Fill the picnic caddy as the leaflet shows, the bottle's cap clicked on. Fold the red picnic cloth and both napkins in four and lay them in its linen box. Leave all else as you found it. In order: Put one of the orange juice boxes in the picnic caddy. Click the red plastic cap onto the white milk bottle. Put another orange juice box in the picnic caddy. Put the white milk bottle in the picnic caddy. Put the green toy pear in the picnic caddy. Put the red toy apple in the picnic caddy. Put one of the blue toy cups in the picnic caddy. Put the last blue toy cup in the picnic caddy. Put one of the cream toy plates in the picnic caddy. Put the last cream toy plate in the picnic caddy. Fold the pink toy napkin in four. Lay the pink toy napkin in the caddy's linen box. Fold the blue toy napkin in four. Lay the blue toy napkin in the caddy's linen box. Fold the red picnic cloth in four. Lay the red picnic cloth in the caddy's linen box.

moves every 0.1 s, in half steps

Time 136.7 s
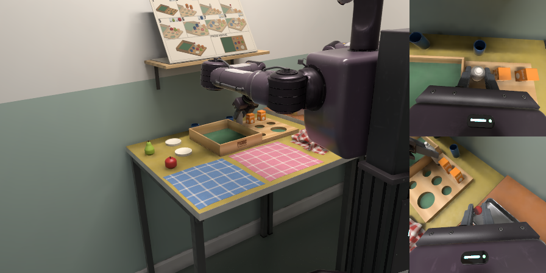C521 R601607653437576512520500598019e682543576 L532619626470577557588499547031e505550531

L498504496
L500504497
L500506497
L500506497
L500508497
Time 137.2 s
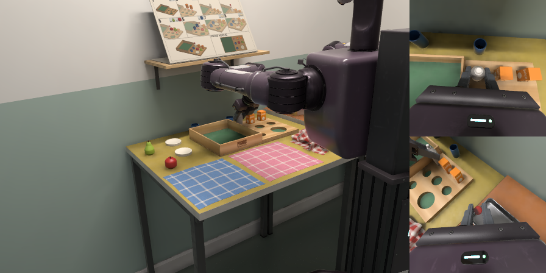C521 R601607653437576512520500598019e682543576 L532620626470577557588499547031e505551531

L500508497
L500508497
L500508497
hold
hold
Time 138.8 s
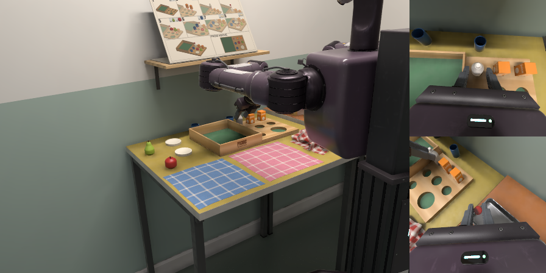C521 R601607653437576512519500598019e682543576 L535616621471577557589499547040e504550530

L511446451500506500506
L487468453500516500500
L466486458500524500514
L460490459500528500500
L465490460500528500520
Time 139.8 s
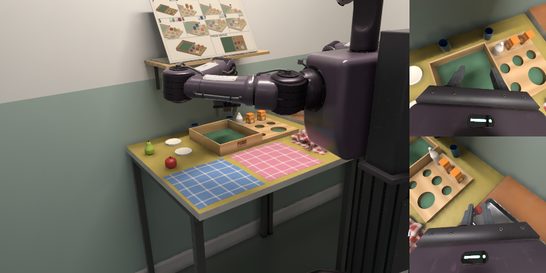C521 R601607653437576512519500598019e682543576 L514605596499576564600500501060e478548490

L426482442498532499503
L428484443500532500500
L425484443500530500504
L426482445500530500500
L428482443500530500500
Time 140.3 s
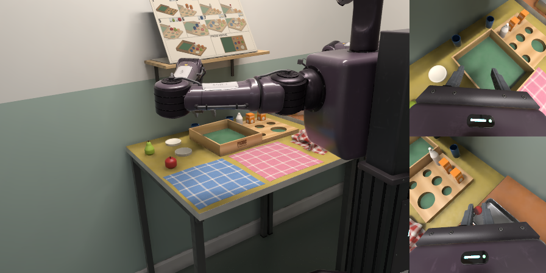C521 R600607653437576512520500598019e681543576 L493601581519576562596499472064e476551464

L426482442499530502500
L426482442499532502500
L429482441500532500500
L446486456500524500500
L475492480
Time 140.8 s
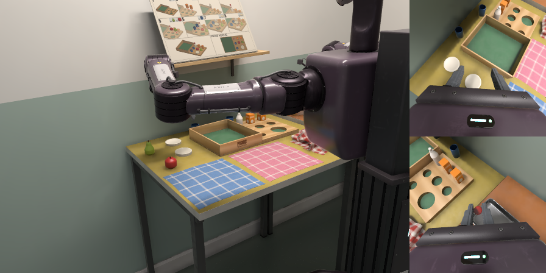C521 R600607653437576512520500598019e681543576 L475597567533576556586500449064e476552457

hold
hold
hold
hold
hold
L504500498
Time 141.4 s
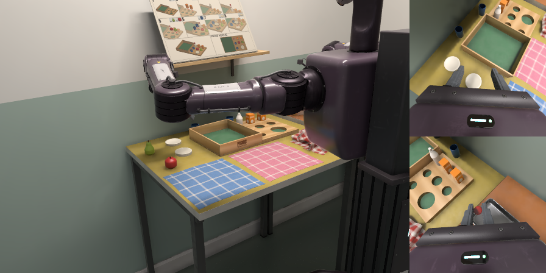C521 R600607653437576512520500598019e681543576 L475596567533577555586500448064e476552458

hold
L503498500
L503498500
hold
R496498495500502500500
R465498480500512500500e497496500
R431498465500524500500
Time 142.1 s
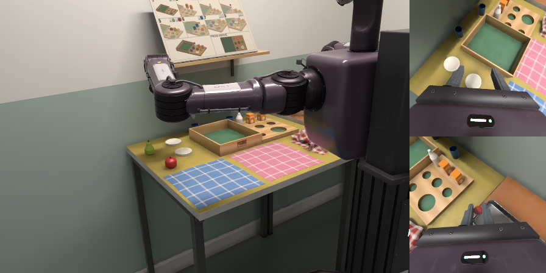C521 R597607651437577515523501597019e682543576 L475597567533577555586500448064e476551458

R417496458500530500500
R416496456500530500500
R414496458502530501500
R416498459502530501500
R417498458500528500500e438494514
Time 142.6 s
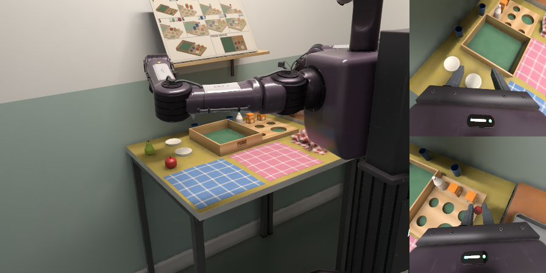C521 R573606640444576532550500586019e676545578 L475597567533577555586500448064e476551458

R418496456500528500500
R418496456501530498500
R419498459500528500500
R422498468500516500500
R423500477e415496495
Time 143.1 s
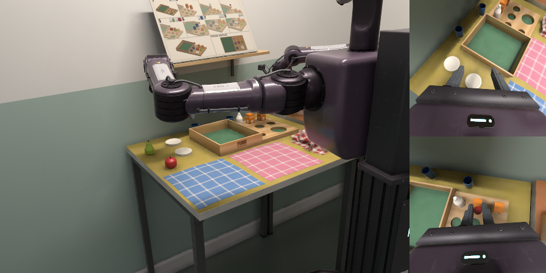C521 R552606630454577544569500572019e654544580 L475597567533577555586500448064e476551458

R425502481
R428502483
R451504487
R476506492
R490508497
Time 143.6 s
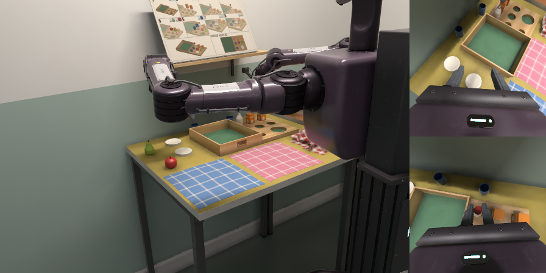C521 R533608626454577544569500572019e638545578 L475597567533577555586500448064e476551458

R492510497
R494504498
R498500499
hold
R504498498
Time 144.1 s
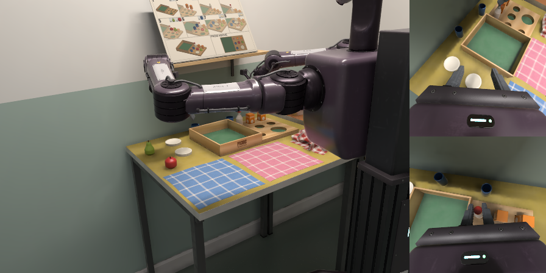C521 R532609626454577544569500572019e636546577 L475597567533577555586500448064e476551458

hold
hold
R506496499
hold
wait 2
R503500500
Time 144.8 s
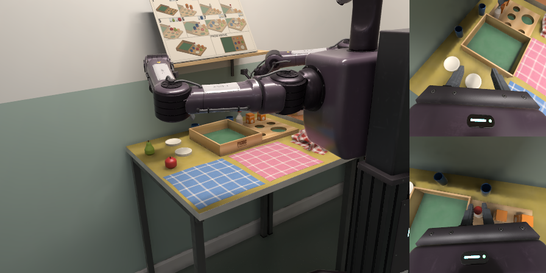C521 R532609626454577544569500572019e637546577 L475597567533577555586500448064e476551458

R502502501
R501504498
R502504497
R504504498
R503504500
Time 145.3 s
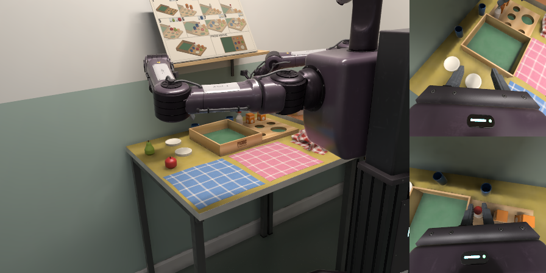C521 R532610626454577544569500572019e637546577 L475597567533577555586500448064e476551458

R503506500
R502506497
R504506498500502500500
R503504500
R501504498
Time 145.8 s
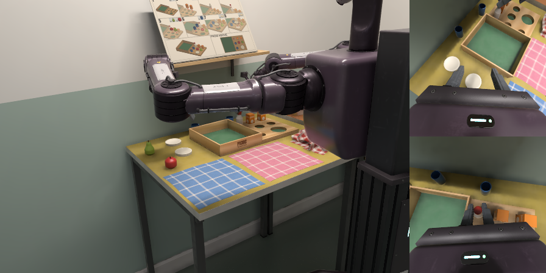C521 R532612626454577545570500572019e636547577 L475597567533577555586500448064e476551458

R502504497
R504506498
hold
hold
R503502500
R503498500
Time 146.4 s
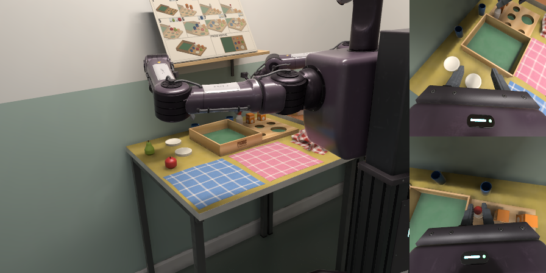C521 R532612626454576545570500571019e636548577 L475597567533577555586500448064e476551458

R504496498
R504494498
R503492500
R501492498
R502494497
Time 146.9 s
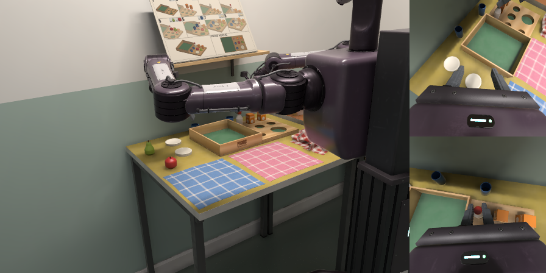C521 R532611626454577545570500572019e636547577 L475597567533577555586500448064e476551458

hold
hold
hold
R503494500
R503492500
R502490497e495492496
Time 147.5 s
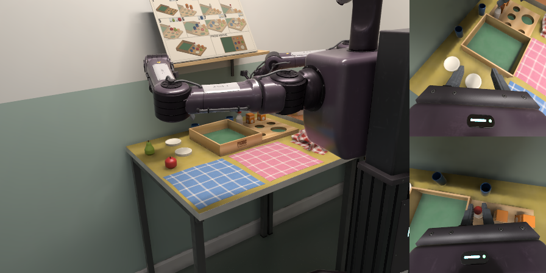C521 R532611626454577545570500572019e636547577 L475597567533577555586500448064e476551458

R502490497e495492496
Re492494497
R503496500
hold
hold
R502500497
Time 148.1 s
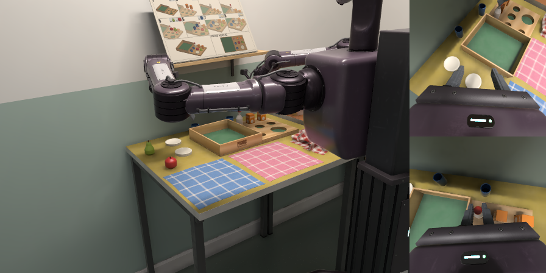C521 R532609626454577545570500572019e636545577 L475597567533577555586500448064e476551458

R501504498
R501506498
R503506500
R504506498
R504506498
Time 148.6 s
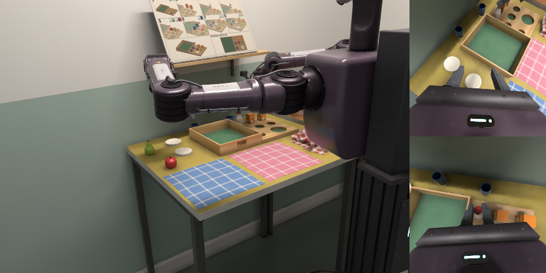C521 R532611626454577545570500572019e636546577 L475597567533577555586500448064e476551458

R503504500
R503504500
R502506497
R502506497
R504506498
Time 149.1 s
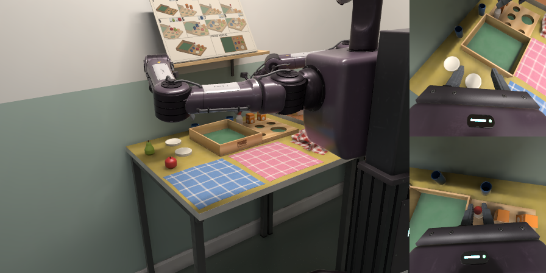C521 R532612626454577545570500572019e636547577 L475597567533577555586500448064e476551458

R503510500
R503512500
R504514498
R504514498
R504516498
hold
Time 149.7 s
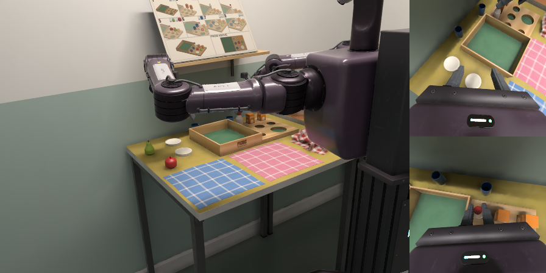C521 R532613626454576545570500572019e636547577 L475597567533577555586500448064e476551458

hold
R504512498
R504508498
R504504498
R504500498
R504496498
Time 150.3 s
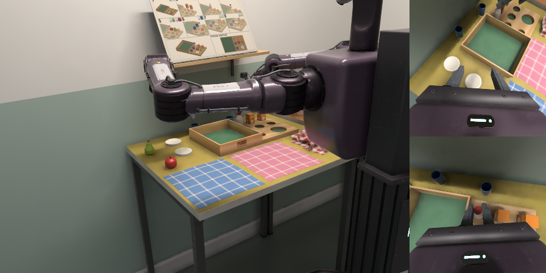C521 R532613626454577545570500572019e636547577 L475597567533577555586500448064e476551458

R504494498
R504492498
R502492497
hold
R503496500
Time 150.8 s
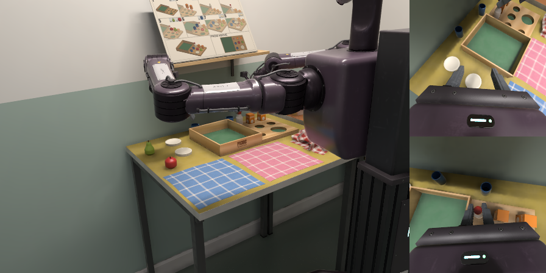C521 R532612626454577545570500572019e636547577 L475597567533577555586500448064e476551458

hold
hold
R502500497
R502504497
R502504497
R501504498500500500510
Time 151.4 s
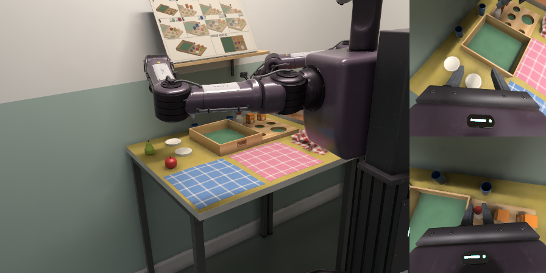C521 R532612626454577545570500572019e636547577 L475597567533577555586500448064e476551458

R501502498500500500507
hold
hold
hold
hold
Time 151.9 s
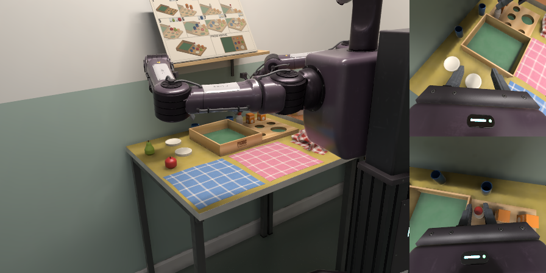C521 R531613626454577545570500572026e636547577 L475597567533577555586500448064e476551458

R504496498500500500512
hold
hold
hold
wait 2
R504496498
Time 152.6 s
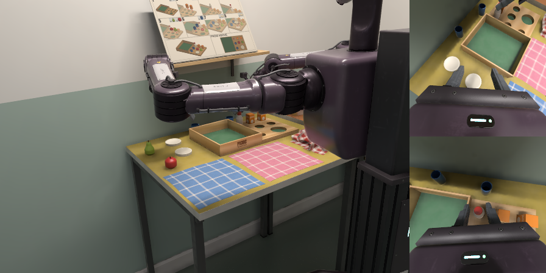C521 R532613626455577545570500572038e636547577 L475597567533577555586500448064e476551458

R511484491
R520470482
R526460474
R526458474
R518474486
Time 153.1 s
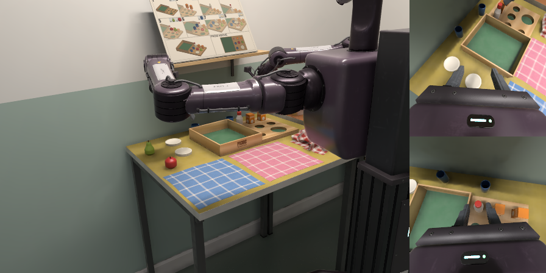C521 R536605621454577545570500572038e642543578 L475597567533577555586500448064e476551458

R506492495
hold
hold
R536500508500492500500e536494504 L474508489500488500500
R569500520502484501500 L444520479500474500500
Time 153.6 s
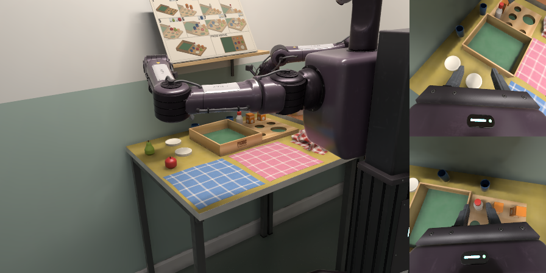C521 R537604621454577544569500572038e645542579 L474597567533577555586500449064e477551457

R582498527500480503500 L434524475500470500500
R580502526499480502500 L434522475502470501500
R578504524500482500500 L432524475502470501500
R575502522500482500500e563500494 L433526477500470500500
R577502523498480499500 L432534481500468500500
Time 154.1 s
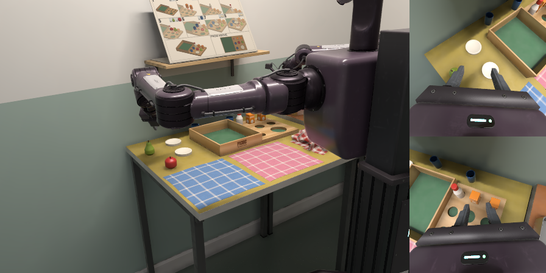C521 R561605629446577535554500584038e669543579 L453605560514577563598499479064e479553449

R579500524500480500500 L433540487499466502500
R578502524500482500500 L435544488499466502500
R578502524500482500500 L440542491502468501500
R579502524500482500500 L463542508502480501500
R579502524500482500503e535496486 L488538523
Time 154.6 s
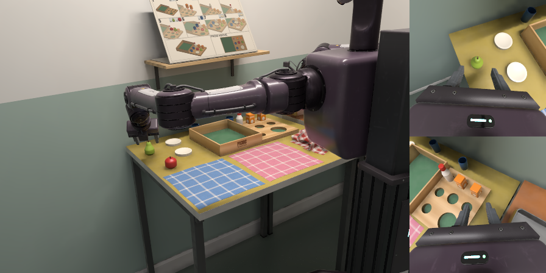C521 R582605636440577524537499593038e685545575 L437617558496577564600499506064e478554449

R578502524500482500500 L500522520
R579502524500482500500
R578500522499482502500
R572500520499482502500
R545500513
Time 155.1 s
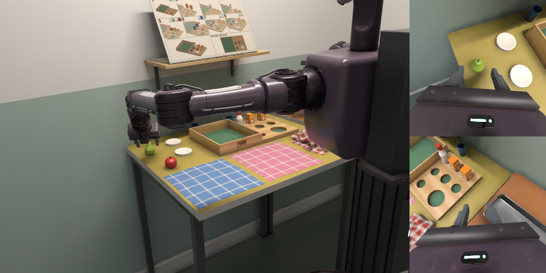C521 R603606643436576513520500598041e692544572 L436620561496576564600500507064e478554451

R515500503
R501500498501500498500 L501500498
hold
L503500500
L501508508
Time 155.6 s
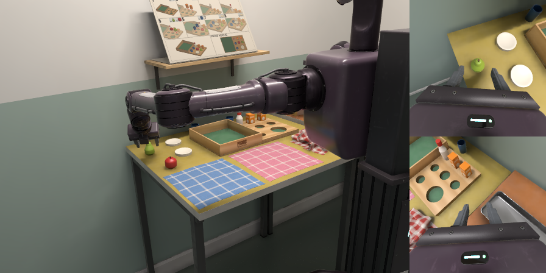C521 R604606643437576513519500598041e692544571 L436621561496576564600500507064e478554452

L500518517
L502522521
L500522520
L500520520
L502520518
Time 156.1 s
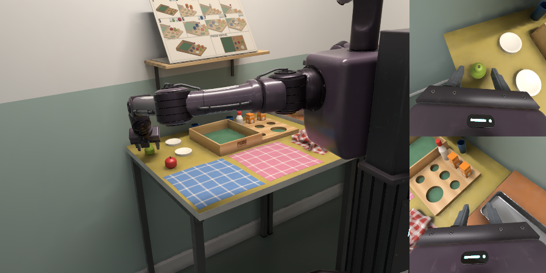C521 R604606644437577513519500598041e692544572 L436627566496577564600500506064e476555458

L500512510
hold
hold
L504496498500498500482
hold
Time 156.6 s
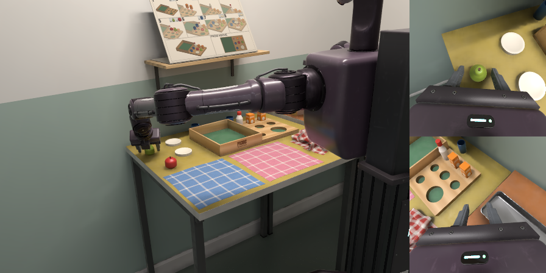C521 R604606643437576513519500598041e692544571 L436629568496577564600500507064e476555460

hold
L501498498
hold
hold
L503498500500500500489
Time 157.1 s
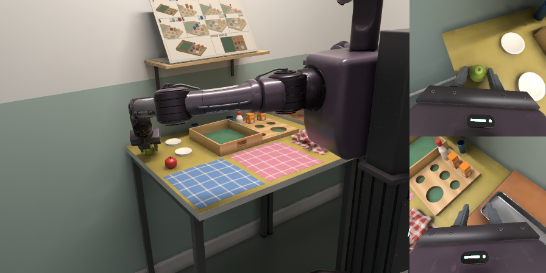C521 R604606644437577513519500598041e692544571 L436629568496577564600500507046e476555460

hold
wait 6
L502496497
hold
L503496500
hold
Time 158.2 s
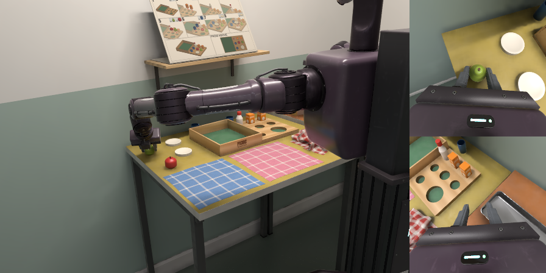C521 R604606644437577513519500598041e692544571 L436629568496577564600499507038e476555460

hold
L503486500
L504470498
R504498498 L515452496
L532440496
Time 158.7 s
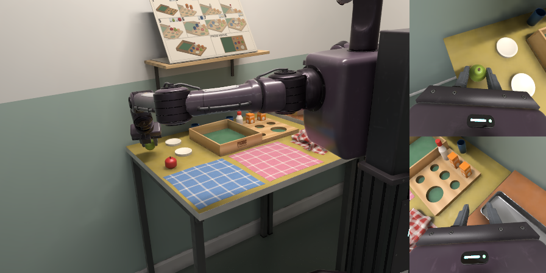C521 R604606644437577513519500598041e692544571 L438622568495577564600500507038e476554458

L557450499
L577464509
L587474513
L589478513
L593484515
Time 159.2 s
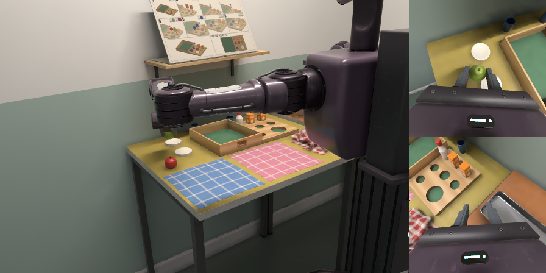C521 R605606644437576513519500598041e692544571 L457614570495577564600500508038e478553452

L597492516
L599496517
L597496516500502500500
L597496516
L597496516
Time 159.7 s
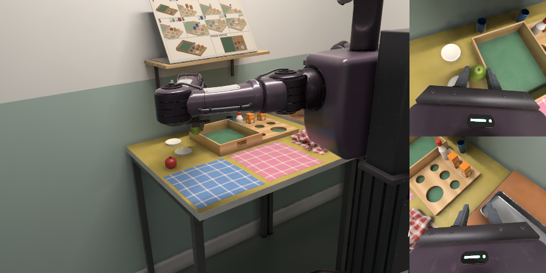C521 R605606644437576513519500598041e692544571 L484613575496577564600500507038e477554456

L598496514
L598498518e494494560
L595498532e494492580
L589498547e499494598
L587500553e506494608
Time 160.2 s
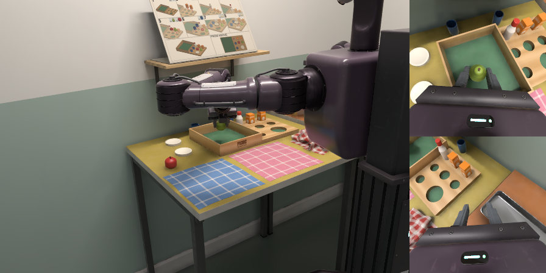C521 R605606644437577513519500598041e692544571 L512613585496577564600500507038e475553474

L586498555
L587498553
L589498551
L589498551
L587498553
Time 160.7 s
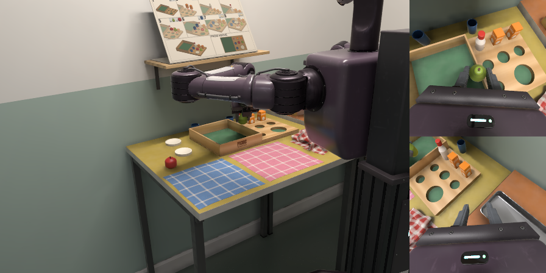C521 R605606644437576513519500598041e692544571 L537613601496577564600500507038e483552503

L587500553e558494598
L586502552e564494586
L581506556501500498500e566502580
L576514559
L573518563
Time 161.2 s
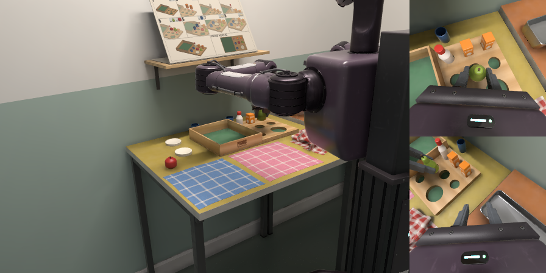C521 R605606644437576513519500598041e692545571 L559615618496577564600499507038e500552527

L570518563
L555524550
L539528535e548512529
L519522518
L505512506
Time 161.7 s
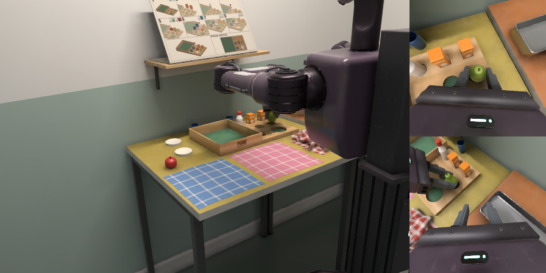C521 R605606644437576513519500598041e692544571 L571622629496577564600499507038e516555537

hold
L500500497
hold
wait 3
L495498496500498500500
hold
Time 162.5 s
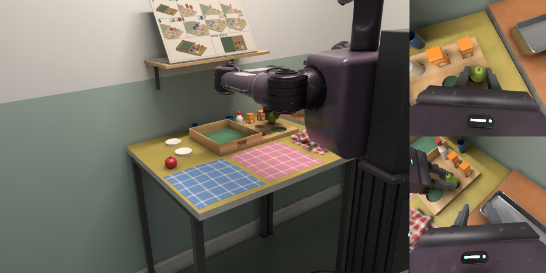C521 R605606644437576513519500598041e692544571 L571623629496577564600499507038e516556537

hold
hold
L495500496
L495502496
L497504498
L497504498
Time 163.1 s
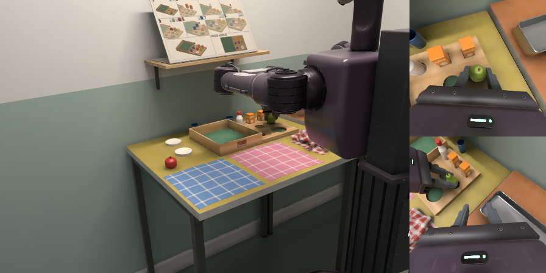C521 R605606644437576513519500598041e692544571 L570623629496577564600499508038e515556537

L498506496
L500506497
L500506497
L500506497
L498506499
